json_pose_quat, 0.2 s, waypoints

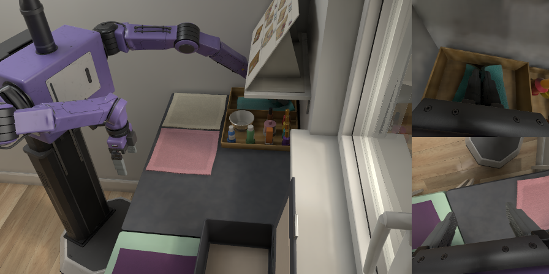R 350 -70 951, 0 0 -100, -34 94 0, 92. L 628 634 804, 67 25 -70, 35 -94 0, 8. Base. Camera 1075 -710 1829, -41 63 -66, 87 49 -7
{"right": {"position": [0.350, -0.070, 0.951], "rotation": [0.001, -0.175, 0.985, 0.000], "gripper": 0.092}, "left": {"position": [0.628, 0.634, 0.804], "rotation": [0.067, -0.907, -0.163, -0.383], "gripper": 0.008}, "base": [0.000, 0.000, 0.000]}

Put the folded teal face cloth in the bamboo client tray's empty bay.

{"right": {"position": [0.351, -0.070, 0.951]}, "left": {"position": [0.636, 0.638, 0.799], "rotation": [0.066, -0.912, -0.164, -0.370], "gripper": 0.006}}
